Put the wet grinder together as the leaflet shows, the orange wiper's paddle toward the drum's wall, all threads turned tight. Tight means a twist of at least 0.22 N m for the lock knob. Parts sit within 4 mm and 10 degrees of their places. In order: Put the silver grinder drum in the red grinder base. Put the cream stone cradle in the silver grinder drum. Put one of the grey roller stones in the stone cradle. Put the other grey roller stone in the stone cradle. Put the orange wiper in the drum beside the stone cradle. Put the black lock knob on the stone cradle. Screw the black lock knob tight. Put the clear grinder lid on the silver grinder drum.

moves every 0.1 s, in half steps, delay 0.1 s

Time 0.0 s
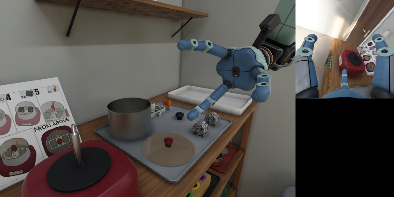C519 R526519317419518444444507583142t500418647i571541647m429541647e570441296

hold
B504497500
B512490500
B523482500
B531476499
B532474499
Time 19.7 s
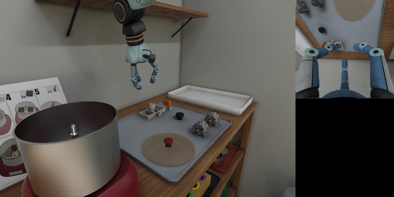C519 R498539409515595527402518491051t500466647i529517647m471517646e536453323

R517528575503466486500
R518532577503466486500
R518532577501464484500
R516532577501464484500
R514536575501466484500
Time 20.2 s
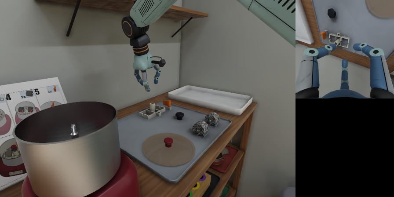C519 R503547430518592533414531460051t500466647i529517647m471517646e534466336

R514540575501466484500
R511542574501466482500
R511546572503466482500
R509550568501466482500
R505556564501466482500
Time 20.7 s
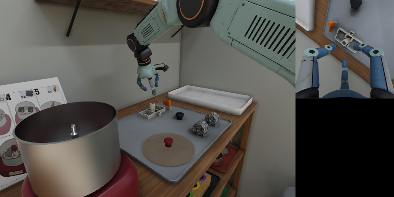C519 R506559449522589539437544436051t500466647i529517647m471517646e532485349

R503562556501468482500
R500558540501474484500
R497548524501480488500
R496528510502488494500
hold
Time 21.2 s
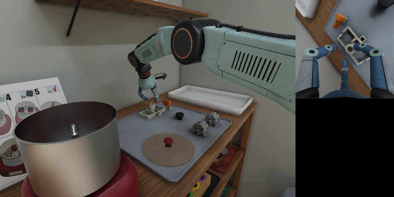C519 R506572459524587544458550424051t500466647i529517647m471517646e531501355

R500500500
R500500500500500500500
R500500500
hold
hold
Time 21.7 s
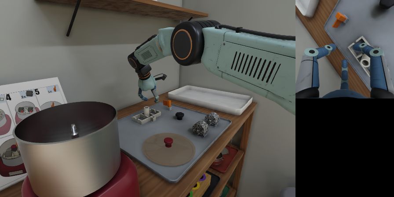C519 R506572459524587544459550424051t500466647i529517647m471517646e531501355

hold
R485490477
R470482449
R461484430500502500500
R456500424
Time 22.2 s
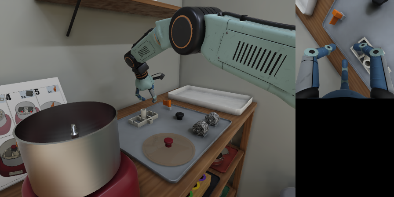C519 R501570450524586544458550424051t500466647i529517647m471517646e528491349

R461514432498502500500
R470520447
R485514471
hold
hold
